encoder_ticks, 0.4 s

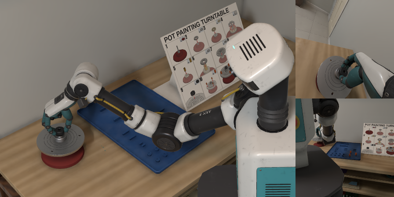R joints 48 17 82 26 -88 -15, 642 -324 851, 0 0 -100, 97 26 0, 24, tips 14 28 123, 24 66 125, 6 67 125, -10 40 60, -21 40 54. Torso joints 245. Base. Camera 228 850 1930, 8 -78 -62, -99 -10 0
2598,2247,2986,2348,1041,1880,24,14,28,123,24,66,125,6,67,125,-10,40,60,-21,40,54,245,0,0,2048

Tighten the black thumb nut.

2604,2090,2935,1829,1032,2425,9,17,46,118,22,57,123,6,57,121,-10,41,57,-21,40,52,245,0,0,2048
